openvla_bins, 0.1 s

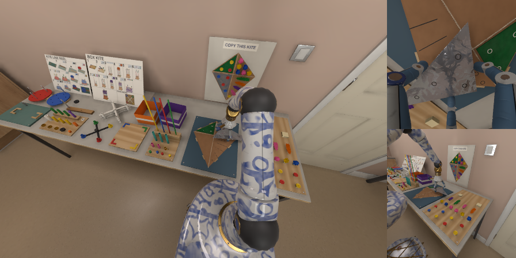R 219 23 885, 0 60 80, -14 -79 60, 97, tips 0 -59 147, 48 28 146, -49 28 146. Base. Camera 1520, 0 -60 -80

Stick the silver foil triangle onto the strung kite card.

117 131 126 128 143 148 148 128 128 128 128 128 128 128 128 128 128 128 128
